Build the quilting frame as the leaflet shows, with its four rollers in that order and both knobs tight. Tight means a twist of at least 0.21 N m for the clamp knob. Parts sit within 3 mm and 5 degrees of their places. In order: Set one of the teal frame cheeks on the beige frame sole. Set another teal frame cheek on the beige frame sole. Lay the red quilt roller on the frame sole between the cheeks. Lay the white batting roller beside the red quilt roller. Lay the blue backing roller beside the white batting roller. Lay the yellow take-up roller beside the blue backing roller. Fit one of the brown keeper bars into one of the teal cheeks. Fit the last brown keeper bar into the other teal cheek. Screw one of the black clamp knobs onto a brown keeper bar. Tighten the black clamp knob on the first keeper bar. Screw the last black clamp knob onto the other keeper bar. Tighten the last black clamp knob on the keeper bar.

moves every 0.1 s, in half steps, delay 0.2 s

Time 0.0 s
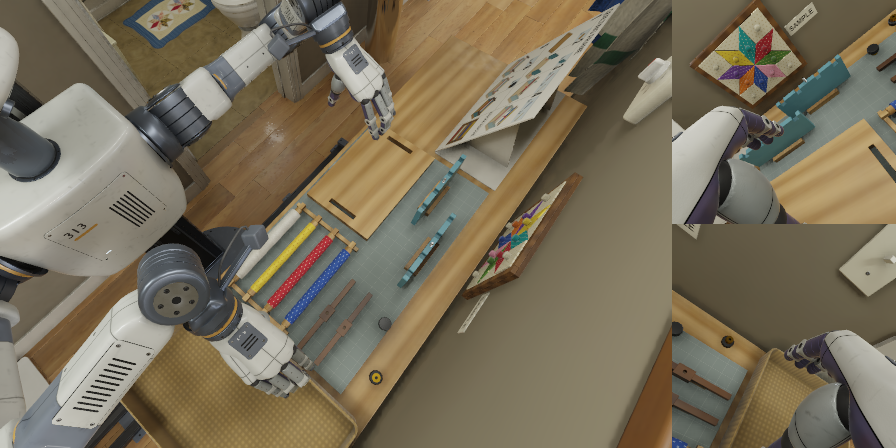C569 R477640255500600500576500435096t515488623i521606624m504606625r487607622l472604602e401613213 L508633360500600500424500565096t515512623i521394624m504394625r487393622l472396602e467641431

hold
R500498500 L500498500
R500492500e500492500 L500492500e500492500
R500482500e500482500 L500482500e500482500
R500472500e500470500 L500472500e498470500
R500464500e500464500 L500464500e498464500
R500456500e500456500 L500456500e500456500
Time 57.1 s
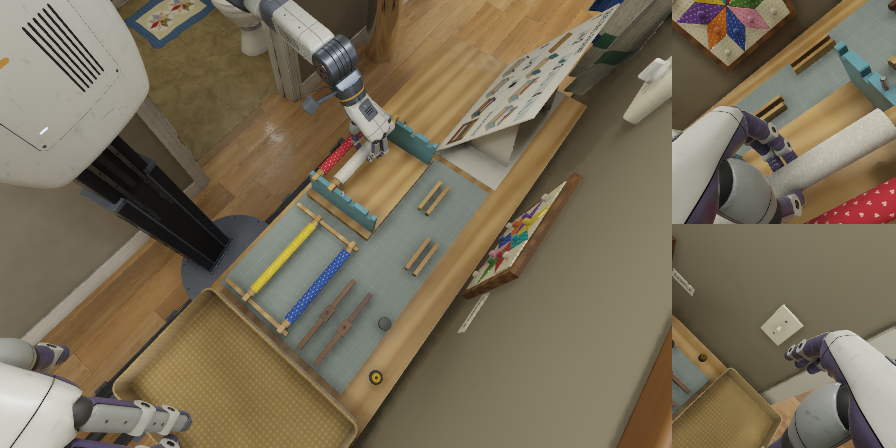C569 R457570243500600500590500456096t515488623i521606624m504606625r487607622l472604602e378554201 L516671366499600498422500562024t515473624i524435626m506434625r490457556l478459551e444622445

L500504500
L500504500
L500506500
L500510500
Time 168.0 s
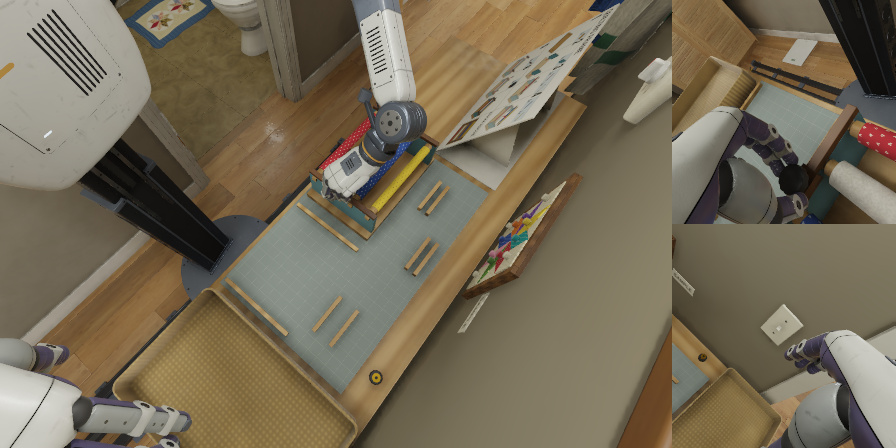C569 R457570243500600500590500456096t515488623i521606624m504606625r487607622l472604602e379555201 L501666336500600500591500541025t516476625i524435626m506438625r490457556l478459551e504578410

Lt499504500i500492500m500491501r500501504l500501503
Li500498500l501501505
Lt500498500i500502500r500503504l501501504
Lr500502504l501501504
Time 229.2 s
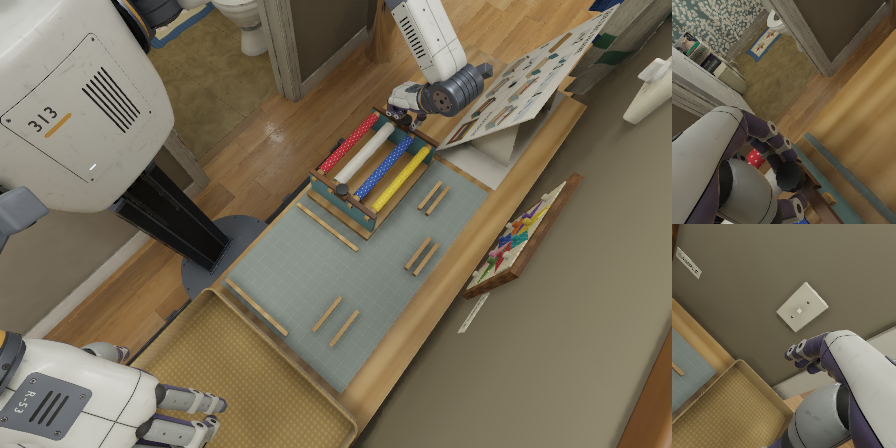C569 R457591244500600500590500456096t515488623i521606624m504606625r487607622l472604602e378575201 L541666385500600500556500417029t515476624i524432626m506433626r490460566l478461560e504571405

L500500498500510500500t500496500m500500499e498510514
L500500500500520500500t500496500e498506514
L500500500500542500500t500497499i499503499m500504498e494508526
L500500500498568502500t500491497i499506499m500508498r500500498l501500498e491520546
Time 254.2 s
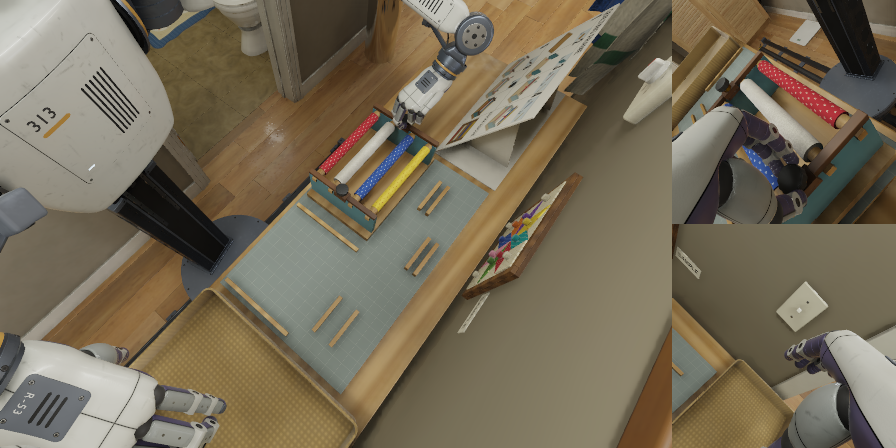C569 R457591243500600500590500456096t515488623i521606624m504606625r487607622l472604602e379575201 L541666385500600499584501555021t517473624i524437626m506439625r490457556l478458551e497591428

L500502500500516500500
hold
hold
Lt493470489
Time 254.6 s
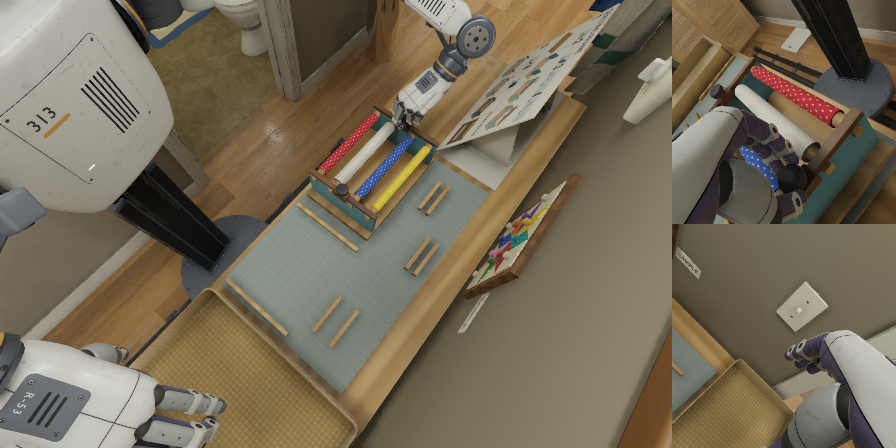C569 R457591243500600500590500456096t515488623i521606624m504606625r487607622l472604602e379575201 L541666385500600499587501548021t517473624i524437626m506439625r490457556l478458551e498590426

hold
L502502500502506500500
L502502500502512500500
L502502500500512500500
hold
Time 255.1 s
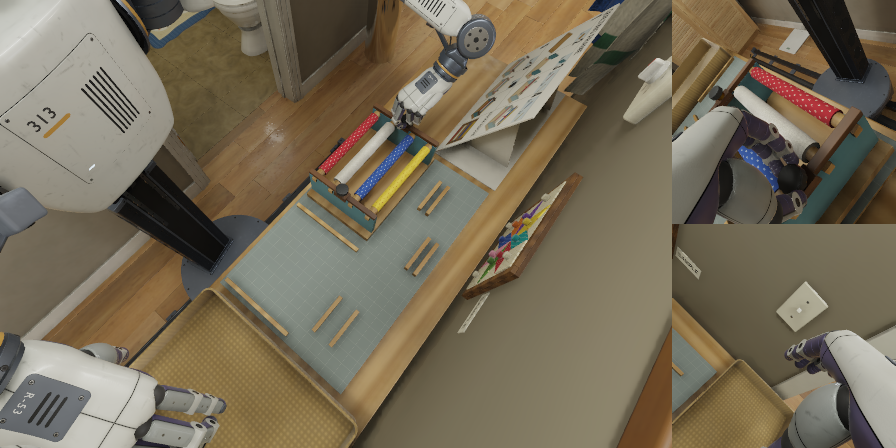C569 R457591243500600500590500456096t515488623i521606624m504606625r487607622l472604602e379575201 L541666385500600500588501547021t516473624i524437626m506439625r490457556l478458551e498590426

L502502500500504500500
Lt492470488
hold
Lt497478493i498513496m500509496
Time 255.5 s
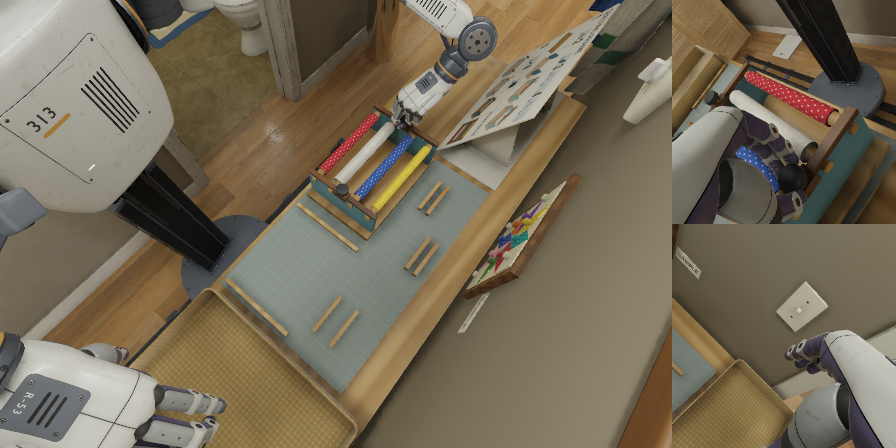C569 R457591243500600500590500456096t515488623i521606624m504606625r487607622l472604602e379575201 L542666385500600500590500543021t516473624i524437626m506439625r490457556l478458551e499590425

Lt497492498i499504499m500503499
L500502500t500501500i500499500m500499500
Lt499503500i500497500m500497500
Lt499505500i500495500m500495500
Lt498510500i500488500m500485500r500502504l500501501
Lt499507500i499490500r500501503l501502505
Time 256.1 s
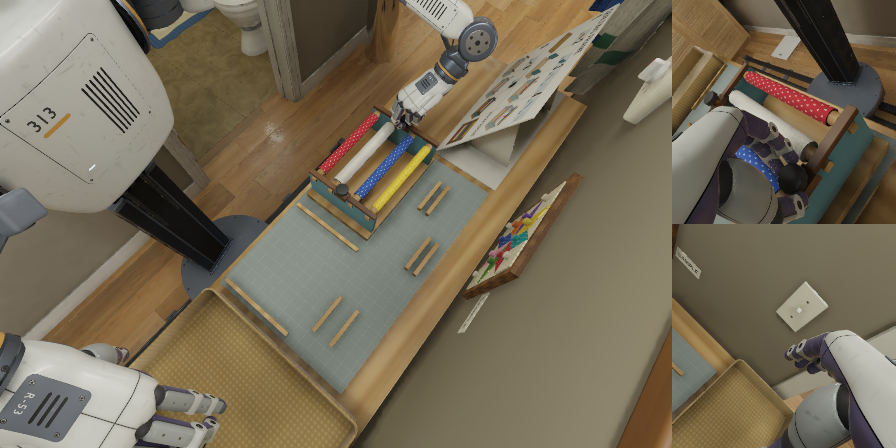C569 R457591243500600500590500456096t515488623i521606624m504606625r487607622l472604602e379575201 L542666385500600500591500543028t517477625i525433626m506435625r490457556l478458551e499590425

Lt499503500i499495500m500492500r500502507l500501504
Lm500499500r500500504l500501503
Lt499499500r500500504l500500502
Lm500501500r500500502
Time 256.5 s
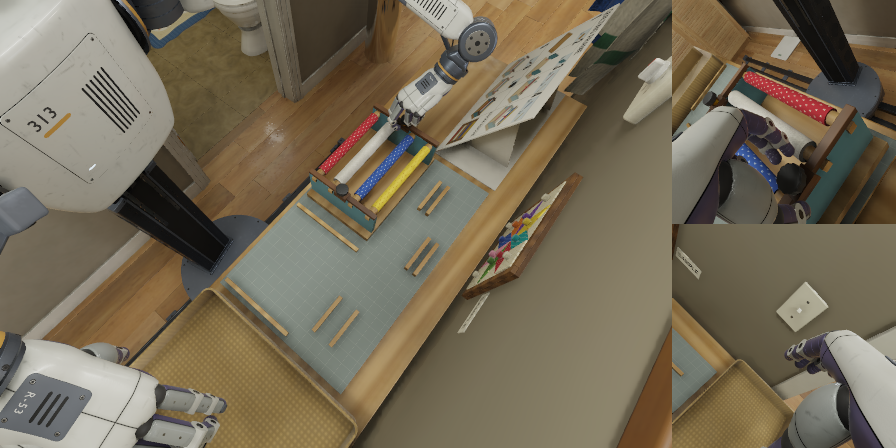C569 R457591243500600500590500456096t515488623i521606624m504606625r487607622l472604602e379575201 L542666385500600500591500542045t516483625i524424626m506423626r490459561l478460555e499590425

Lr500500502l501500502
Lr500500502
Ll500500502
Lr500501501
Lr500501501
L500490500
L502472502500496500500l501501501
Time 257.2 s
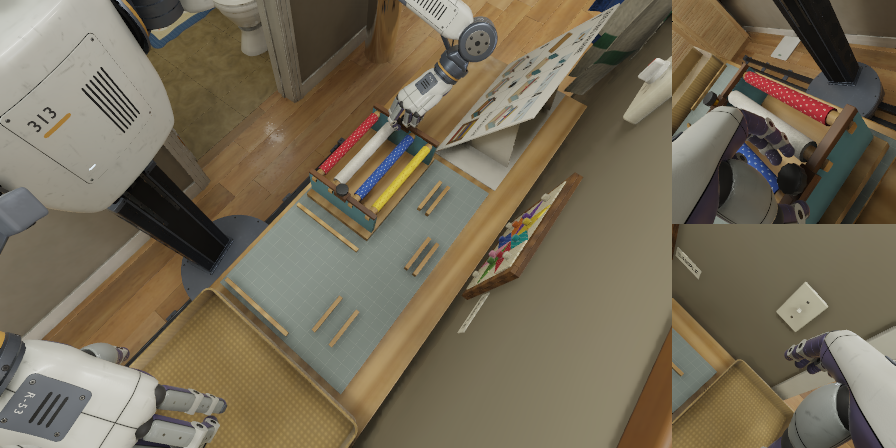C569 R457591243500600500590500456096t515488623i521606624m504606625r487607622l472604602e379575201 L542666385500600500591500542043t515482625i524424626m506424625r490460566l478460559e499590425

L502454502500484500500
L502442504500468500500
L502440506500456500500
L506438506500448498500e471474546
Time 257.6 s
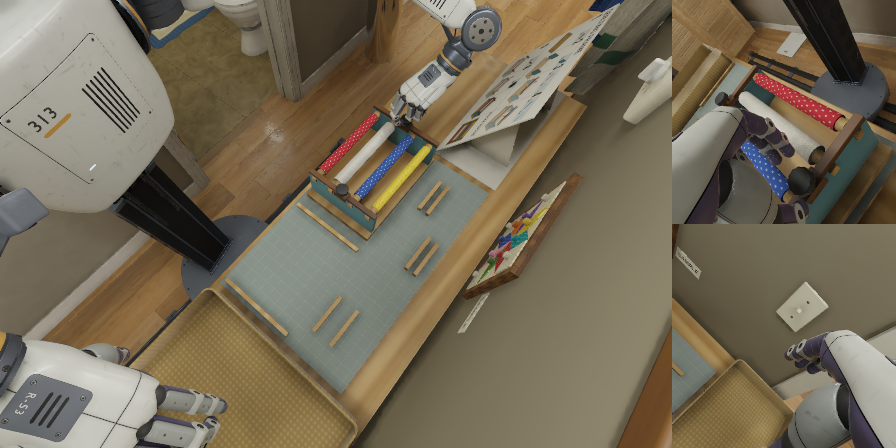C569 R457591243500600500590500456096t515488623i521606624m504606625r487607622l472604602e379575201 L542660385500600500587500549043t515482625i524424626m506424625r490460566l479461560e498589427

L504440506500448500500e469472544
L504440504500450500500
L504446504500456500500
L504456502500466500500
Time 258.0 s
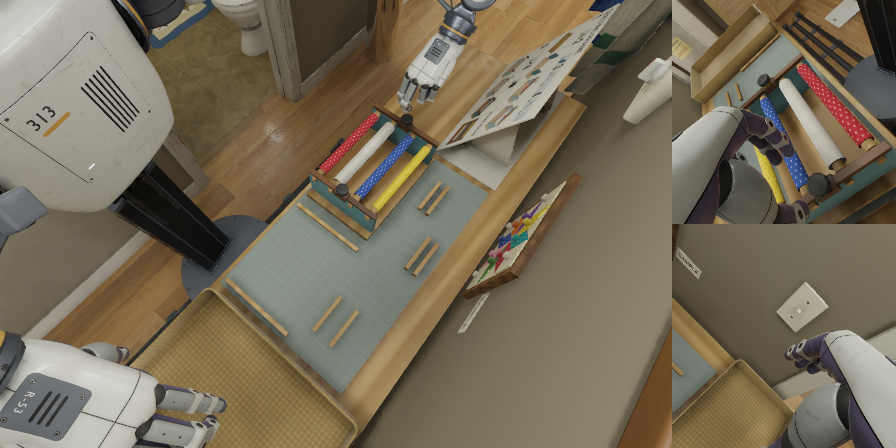C569 R457591244500600500590500456096t515488623i521606624m504606625r487607622l472604602e378575201 L543647387500600500565500576043t515482625i524424626m506424625r490460566l479461560e492583436

L502472502500478500500
L502486500
hold
L500500500
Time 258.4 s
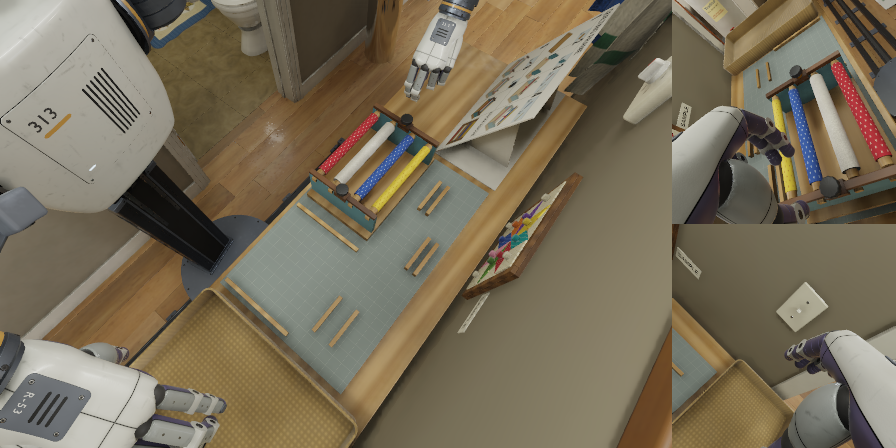C569 R457591243500600500590500456096t515488623i521606624m504606625r487607622l472604602e379576201 L543639387500600500548499588043t515482625i524424626m506424625r490460566l479461560e487581442

hold
hold
hold
hold
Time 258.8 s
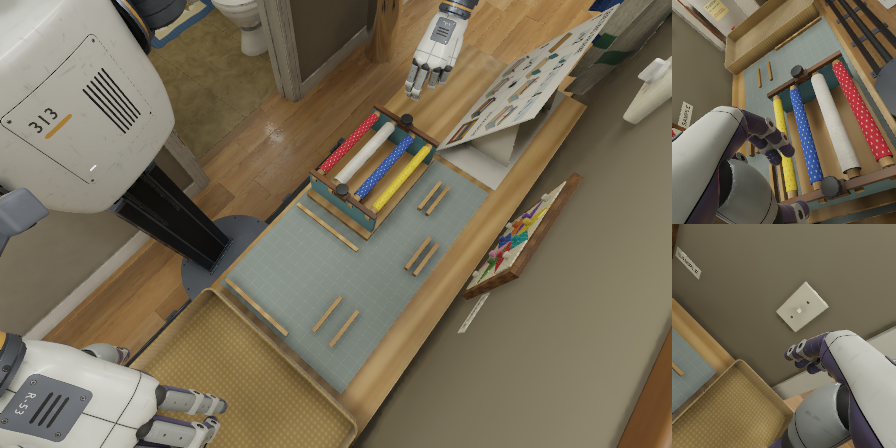C569 R457591243500600500590500456096t515488623i521606624m504606625r487607622l472604602e379576201 L543639387500600500548500588043t515482625i524424626m506424625r490460566l479461560e487581442

hold
hold
hold
hold
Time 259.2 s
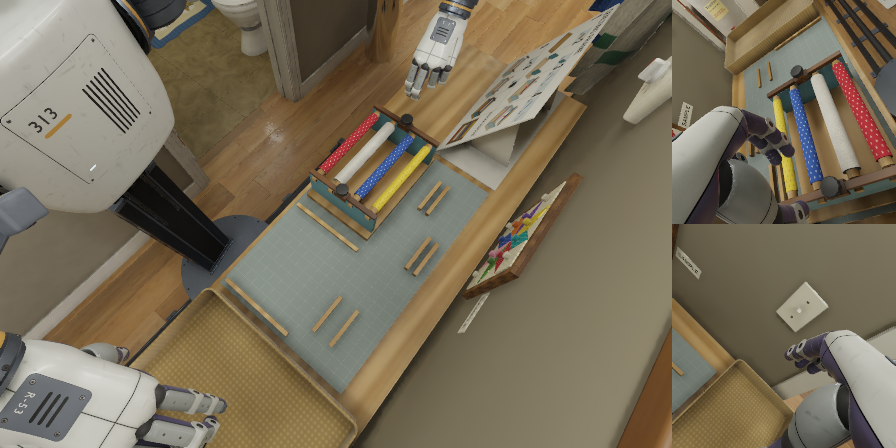C569 R457591243500600500590500456096t515488623i521606624m504606625r487607622l472604602e379576201 L543639387500600500548500588043t515482625i524424626m506424625r490460566l479461560e487581442

hold
hold
hold
hold
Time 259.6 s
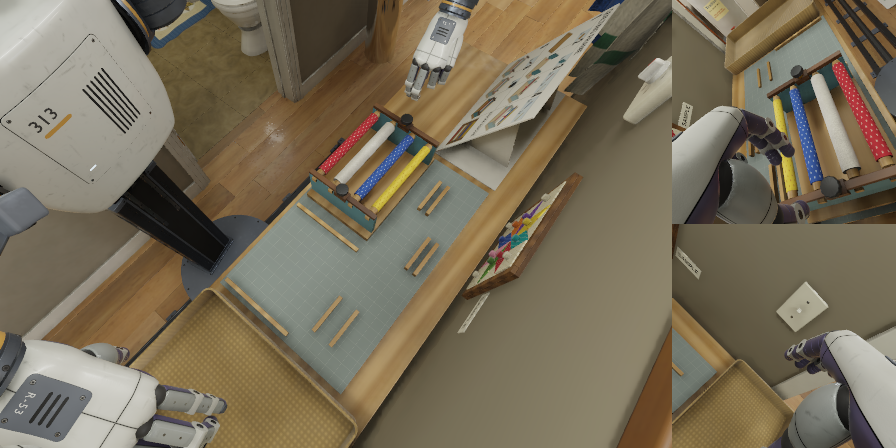C569 R457591243500600500590500456096t515488623i521606624m504606625r487607622l472604602e379576201 L543639387500600500548500588043t515482625i524424626m506424625r490460566l479461560e487581442

done
